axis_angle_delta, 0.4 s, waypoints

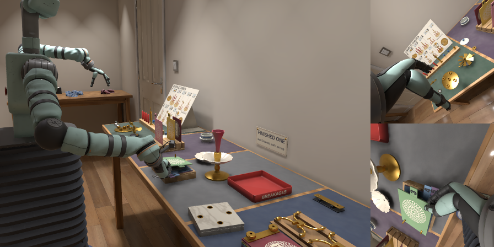R 434 -420 865, 65 74 -16, 2 -23 -97, 0, tips 15 33 103, 18 43 105, 6 42 104. L 378 413 1105, 0 0 -100, -100 0 0, 81, tips 13 10 103, 18 -89 104, 3 -90 105. Base. Camera -22 -1409 1289, 46 86 -23, 88 -47 0

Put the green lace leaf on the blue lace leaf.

right position: -0.2 0.0 -0.2; thumb: 0.2 2.9 -1.6; index: -0.2 -2.0 -1.1; middle: -0.1 -0.9 -0.5
left position: 0.0 0.0 0.0; rotation: -1.00 0.06 -0.07 0.1
base: 0.0 0.0 0.0
